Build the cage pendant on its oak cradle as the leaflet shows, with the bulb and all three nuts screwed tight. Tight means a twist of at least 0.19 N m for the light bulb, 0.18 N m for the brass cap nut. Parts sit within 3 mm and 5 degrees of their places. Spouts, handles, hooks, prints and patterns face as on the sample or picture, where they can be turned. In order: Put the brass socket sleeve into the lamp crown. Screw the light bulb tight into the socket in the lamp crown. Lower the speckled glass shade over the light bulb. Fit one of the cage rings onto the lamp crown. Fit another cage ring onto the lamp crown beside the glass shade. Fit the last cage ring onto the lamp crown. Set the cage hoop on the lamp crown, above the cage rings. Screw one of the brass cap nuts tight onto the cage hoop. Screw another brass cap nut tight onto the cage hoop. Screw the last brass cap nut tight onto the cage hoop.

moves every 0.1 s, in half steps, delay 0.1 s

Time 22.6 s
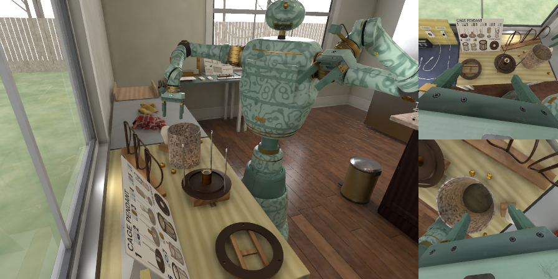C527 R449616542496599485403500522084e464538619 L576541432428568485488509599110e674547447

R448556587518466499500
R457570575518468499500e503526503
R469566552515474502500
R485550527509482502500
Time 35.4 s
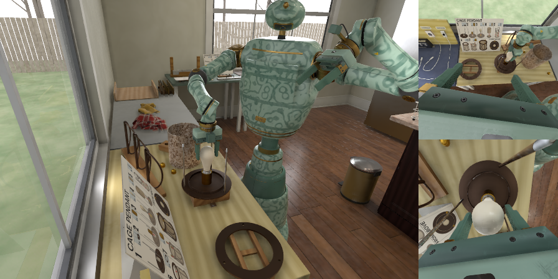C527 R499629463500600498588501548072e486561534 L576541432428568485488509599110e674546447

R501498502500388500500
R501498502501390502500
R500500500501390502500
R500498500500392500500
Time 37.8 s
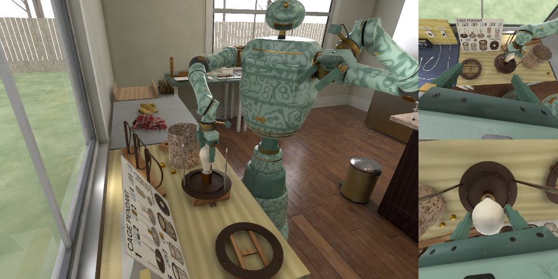C527 R499629463499600500556500417072e488547530 L576541432428568485488509599110e674546447

R501498502500398500500
R501498502500434500500
R500498500500474500500
hold
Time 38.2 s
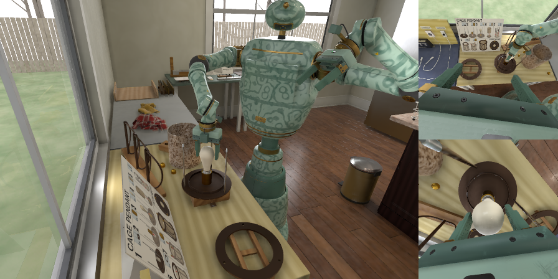C527 R499629463500600500595500470072e488546530 L576541432428568485488509599110e674546447

R500500500500502500497
R501500502500502500496
hold
R500498500500500500497
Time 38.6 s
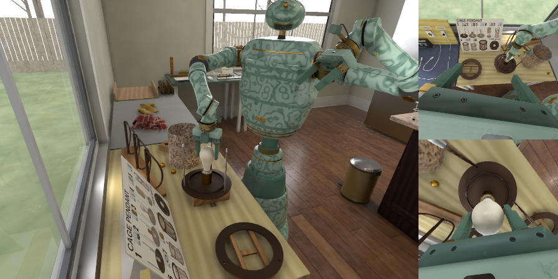C527 R499629463500600500596500472068e488546529 L576541432428568485488509599110e674546447

hold
R500500500500500500497
R501500502
R501500502500500500497
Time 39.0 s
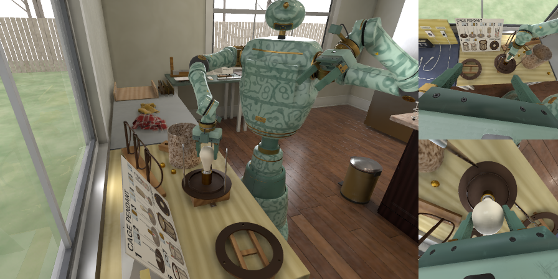C527 R499629463500600500596500472062e488546529 L576541432428568485488509599110e674546447

hold
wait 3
R501500502500546500500
R501500502500592500500
R501500502500612500500
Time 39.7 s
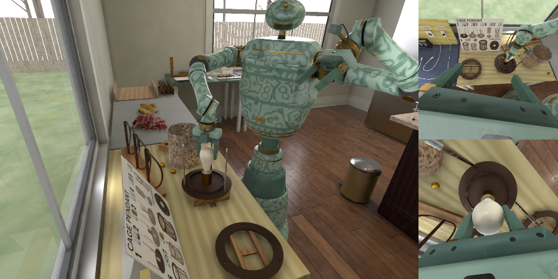C527 R499629463500600500592500460061e488546530 L576541432428568485488509599110e674546447

R501500502500614500500e497514503
R501500502500616500500
R501500502500614500500
R501500502500614500500
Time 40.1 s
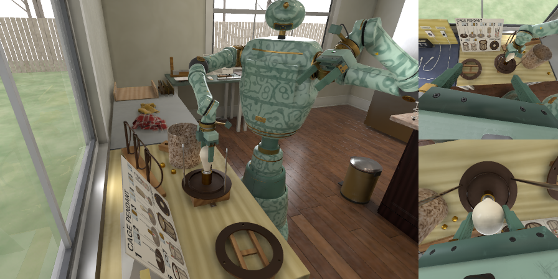C527 R499629463499600500533500406061e487548530 L576541432428568485488509599110e674546447

R501500502500616500500
R501500502499614498500
R501500502499614498500
R501500502500614500500
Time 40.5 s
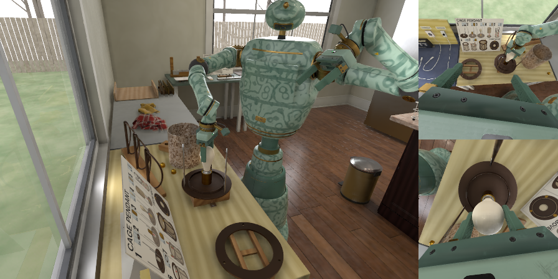C527 R499629463499600500453499412061e487550530 L576541432428568485488509599110e674546447

R501500502500616500500
R501500502500616500500
R501500502500616500500
R501500502500614500500
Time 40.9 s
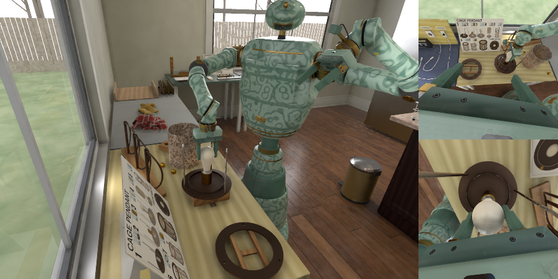C527 R499630463499600500401499487061e487552531 L576541432428568485488509599110e674546447

R501500502500612500500
R501500502500614500500
R502500501500616500500
R502500501500616500500e500520506
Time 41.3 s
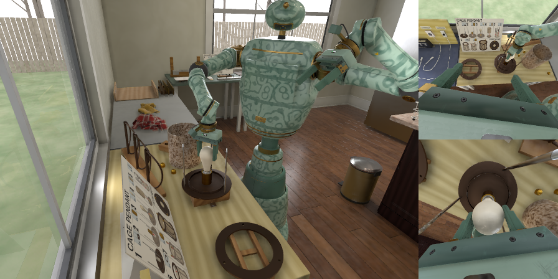C527 R499630463499600501423499564061e487554531 L576541432428568485488509599110e674546447

R502500501500614500500
R501500502500614500500
R501500502500614500500
R502500501500614500500
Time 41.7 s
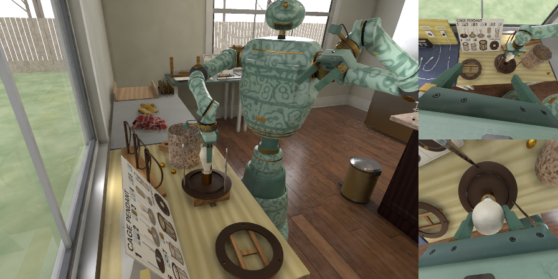C527 R499630463499600501486499599061e487557532 L576541432428568485488509599110e674546447

R502500501499614498500
R502500501499614498500
R500500500500614500500
R500500500500614500500
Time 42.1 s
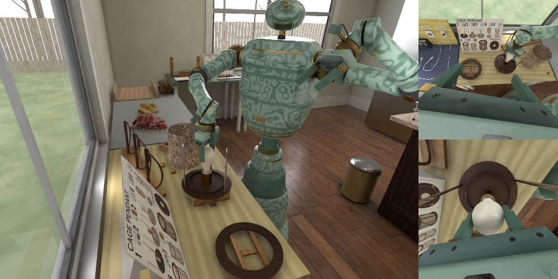C527 R499630463500600501564500577061e487560533 L576541432428568485488509599110e674546447

R500500500500610500500
R500498500500586500500
R501498502500558500511
R501498502500530500500
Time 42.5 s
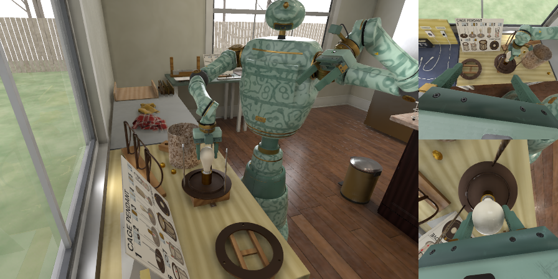C527 R499630463500600500599500512061e487563534 L576541432428568485488509599110e674546447

hold
R500500500
R500500500500490500500
R500500500500452500500
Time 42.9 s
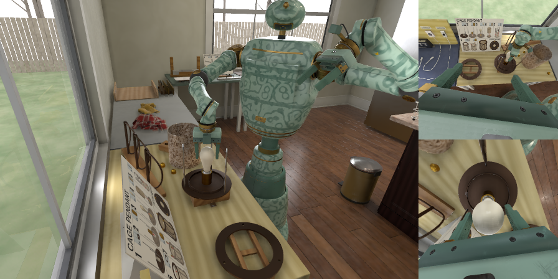C527 R499630463500600500600500499072e488564534 L576541432428568485488509599110e674546447

R501498502500412500500
R501498502498390501500
R501500502500386500500
R500500500500386500500
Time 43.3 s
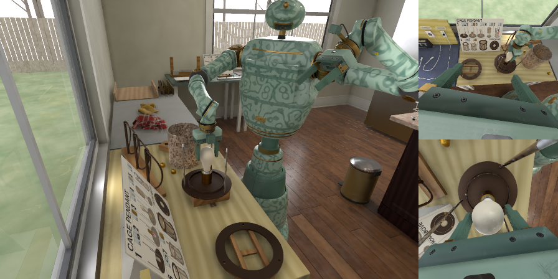C527 R499630463500600500587500550072e487561533 L576541432428568485488509599110e674546447

R500500500500384500500
R500498500500384500500
R501498502500386500500
R500498500500386500500
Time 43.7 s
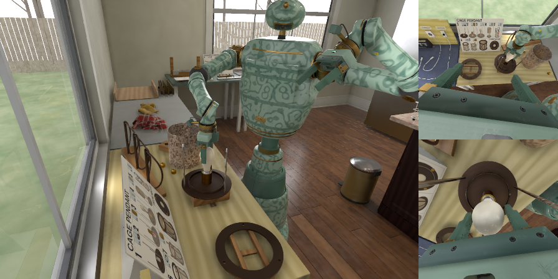C527 R499630463500600501521499598072e487558532 L576541432428568485488509599110e674546447

R500500500500386500500
R500500500500386500500
R501498502498386501500
R501498502498386501500
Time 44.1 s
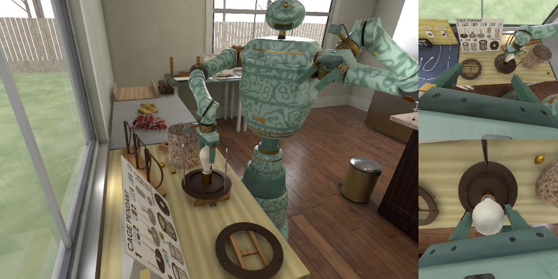C527 R499630463499600501441499581072e487555531 L576541432428568485488509599110e674546447

R500498500500386500500
R502500499500386500500
R500500500500386500500
R499500502500386500500
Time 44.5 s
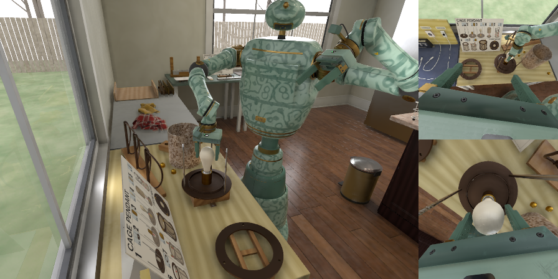C527 R499630463499600500401499511072e487552531 L576541432428568485488509599110e674546447

R501498502500386500500
R501500502500386500500
R502500499500384500500
R500498500500386500500
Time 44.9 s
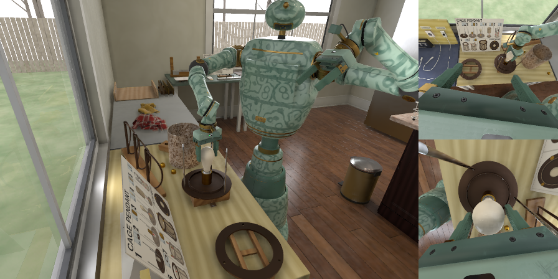C527 R499630463499600500425499434072e487550530 L576541432428568485488509599110e674546447

R500498500500386500500
R500500500500386500500
R501500502500386500500
R501498502500386500500
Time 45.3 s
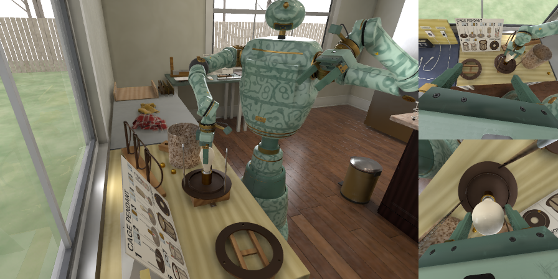C527 R499630463499600500509500400072e488548530 L576541432428568485488509599110e674546447

R500498500500386500500
R500500500500386500500
R500500500500394500500
R501500502501432502500
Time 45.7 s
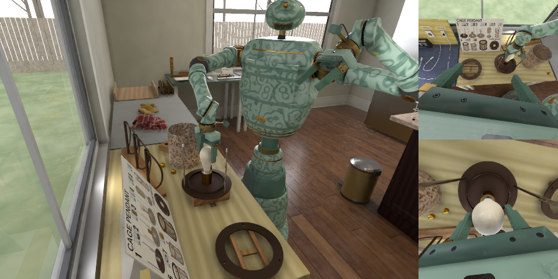C527 R499630463500600500573500432072e488547530 L576541432428568485488509599110e674546447

R501498502501474502500
hold
R500500500500500500497
R500500500500502500496
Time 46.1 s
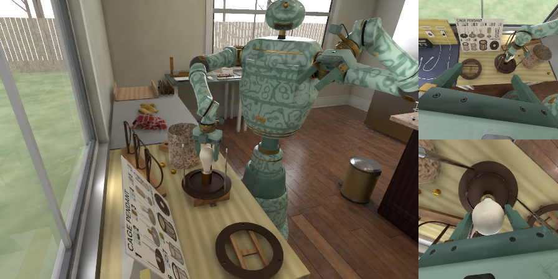C527 R499630463499600500590501457072e488547529 L576541432428568485488509599110e674546447

R501500502500502500497
hold
R500498500500500500497
R500498500
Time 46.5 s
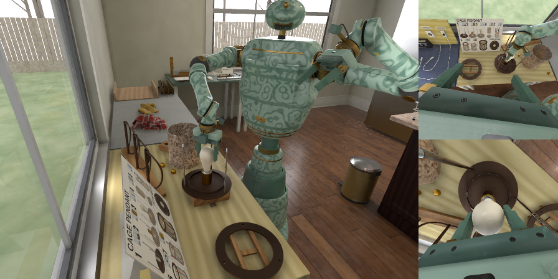C527 R499630463499600500590501456066e488547529 L576541432428568485488509599110e674546447

R500500500500500500497
R501500502
hold
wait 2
R501500502500544500500
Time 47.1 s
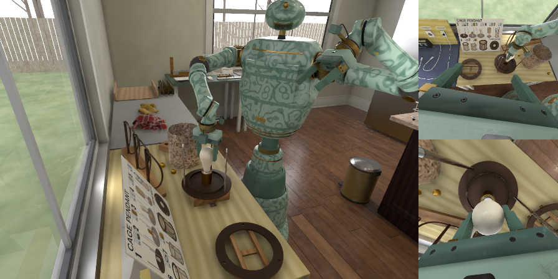C527 R499630463499600500590501456062e488547529 L576541432428568485488509599110e674546447

R501500502500590500500
R501500502499610498500
R501500502499612498500e495516504
R501500502500612500500
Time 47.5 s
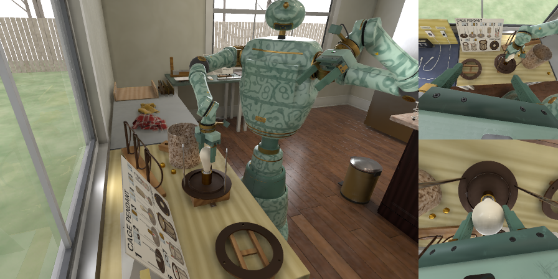C527 R499630463499600500558500418062e488547529 L576541432428568485488509599110e674546447

R501500502500612500500
R501500502499612498500
R501500502499612498500
R501500502500612500500
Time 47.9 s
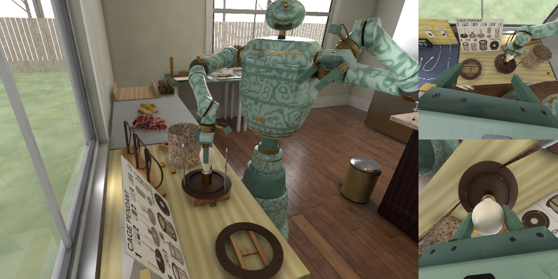C527 R499630463500600500480500402062e487550530 L576541432428568485488509599110e674546447

R501500502500612500500
R501500502500612500500
R502500501500612500500
R501500502500612500500
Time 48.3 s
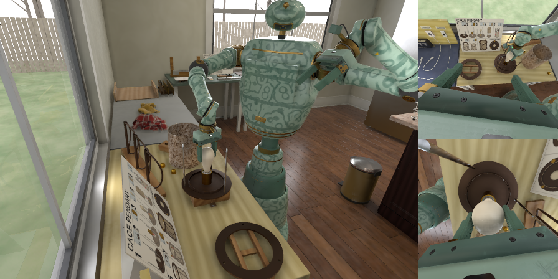C527 R499631463499600500415500447062e487551531 L576541432428568485488509599110e674546447

R502500501500612500500
R502500501500610500500
R502500501500610500500
R502500501500612500500
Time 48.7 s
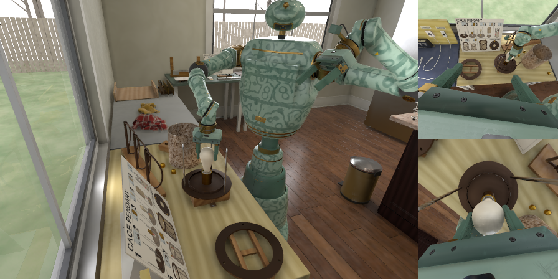C527 R499631463499600500403499525062e487553531 L576541432428568485488509599110e674546447

R502500501500612500500
R502500501500612500500
R502500501500612500500e501520504
R502500501500612500500
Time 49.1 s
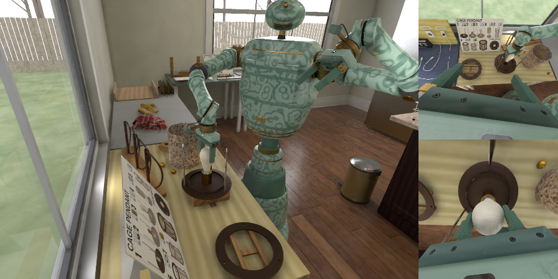C527 R499631463499600500452499587062e487555532 L576541432428568485488509599110e674546447

R502500501500612500500
R502500499499610498500
R502500499499610498500
R500500500500610500500
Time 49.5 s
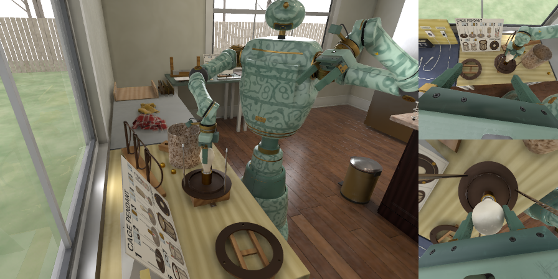C527 R499631463499600500540500592062e487560533 L576541432428568485488509599110e674546447

R500500500500612500500
R500500500500612500500
R500498500500606500500
R500498500500580500500
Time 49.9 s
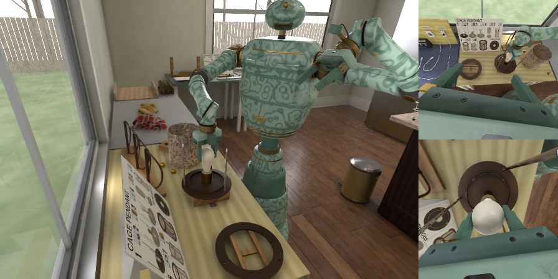C527 R499631463499600501594500534062e488563533 L576541432428568485488509599110e674546447

R500498500498548501511
R500498500498522501500
hold
R500498500500500500500
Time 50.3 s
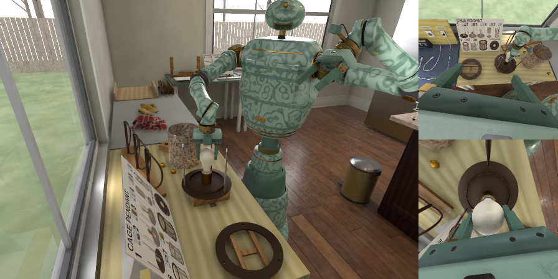C527 R499631463499600500600500503062e488564533 L576541432428568485488509599110e674546447

hold
hold
R501500502500492500500
R501500502500454500500
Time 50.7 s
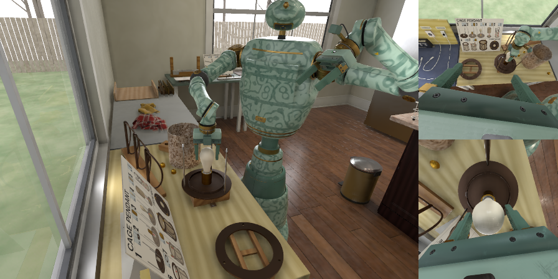C527 R499631463499600500600500503073e488564533 L576541432428568485488509599110e674546447

R501500502500412500500
R501500502500390500500
R500498500500386500500
R500498500500384500500
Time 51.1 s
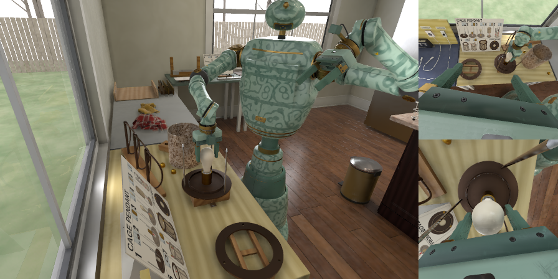C527 R499631463500600501585500553073e487561533 L576541432428568485488509599110e674546447

R500498500500384500500
R500498500500386500500
R501500502500386500500
R500500500498386501500
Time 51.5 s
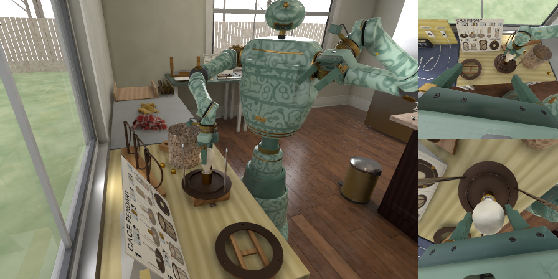C527 R499631463500600501517499598073e487558532 L576541432428568485488509599110e674546447

R500498500500386500500
R501498502500386500500
R501498502500386500500
R500500500500386500500
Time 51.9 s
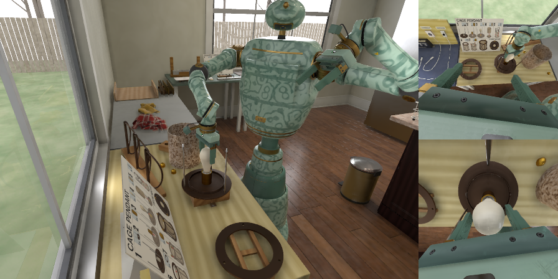C527 R499631463499600500438499579073e487555531 L576541432428568485488509599110e674546447

R500500500500386500500
R500498500500386500500
R501498502500386500500
R500500500498386501500
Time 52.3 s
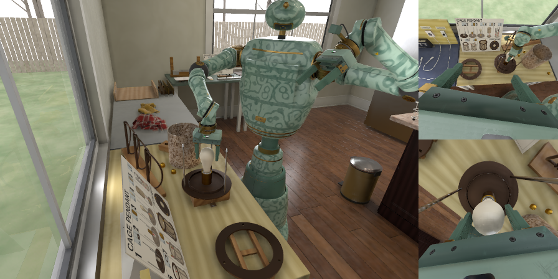C527 R499631463499600500400499507073e488553531 L576541432428568485488509599110e674546447

R500498500500386500500
R501498502500386500500
R501498502500386500500
R501500502500386500500
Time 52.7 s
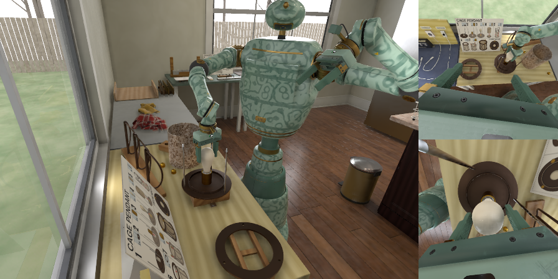C527 R499631463499600500427499431073e488550530 L576541432428568485488509599110e674546447

R500500500500386500500
R500500500500386500500
R500498500500386500500
R502498501500384500500
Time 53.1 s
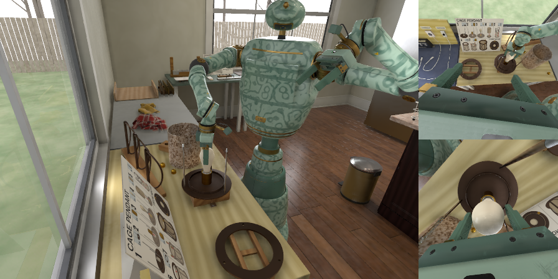C527 R499631463500600500502500400073e488549530 L576541432428568485488509599110e674546447

R501500502500384500500
R500500500502386499500
R500498500500392500500
R500498500500430500500
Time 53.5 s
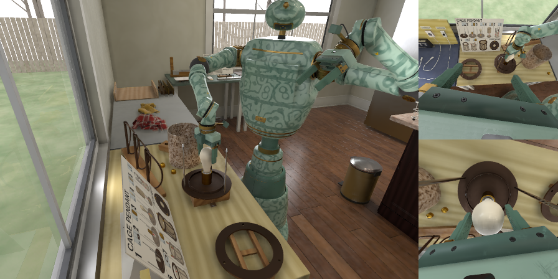C527 R499631463500600500575500434073e489548529 L576541432428568485488509599110e674546447

hold
hold
R501500502500500500497
hold
